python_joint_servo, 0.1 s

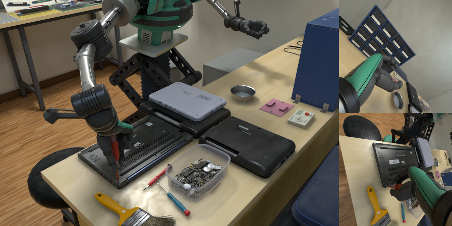R joints 30 72 -8 44 -97 110 19, 322 -671 87, 21 -11 -97, -48 86 -20, 10, tips 16 33 124, 24 59 125, 5 56 125, -10 44 56, -22 42 50. L joints -66 59 31 138 41 22 95, 363 212 207, 37 -93 -2, -93 -36 -3, 42, tips 15 -18 124, 23 -75 126, 6 -75 125, -10 -40 66, -21 -39 60. Torso joints 228. Base. Camera 764 -1092 584, -47 72 -51, 84 54 -2
right.servo_j([0.529, 1.258, -0.136, 0.771, -1.695, 1.923, 0.336])
right.gripper.move(0.010)
right.move_thumb(0.016, 0.033, 0.124)
right.move_index(0.024, 0.059, 0.125)
right.move_middle(0.005, 0.056, 0.125)
right.move_ring(-0.010, 0.044, 0.056)
right.move_little(-0.022, 0.042, 0.050)
left.servo_j([-1.155, 1.022, 0.546, 2.401, 0.717, 0.387, 1.654])
left.gripper.move(0.042)
left.move_thumb(0.015, -0.018, 0.124)
left.move_index(0.023, -0.075, 0.126)
left.move_middle(0.006, -0.075, 0.125)
left.move_ring(-0.010, -0.040, 0.066)
left.move_little(-0.021, -0.039, 0.060)
torso.move(0.228)
base.move(0.000, 0.000, 0.000)

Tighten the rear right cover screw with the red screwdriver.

right.servo_j([0.531, 1.262, -0.136, 0.774, -1.691, 1.931, 0.339])
right.gripper.move(0.001)
right.move_thumb(0.017, 0.050, 0.119)
right.move_index(0.022, 0.049, 0.122)
right.move_middle(0.005, 0.052, 0.123)
right.move_little(-0.021, 0.042, 0.050)
left.servo_j([-1.154, 1.022, 0.546, 2.402, 0.717, 0.385, 1.653])
left.move_thumb(0.015, -0.018, 0.125)
left.move_ring(-0.010, -0.041, 0.066)
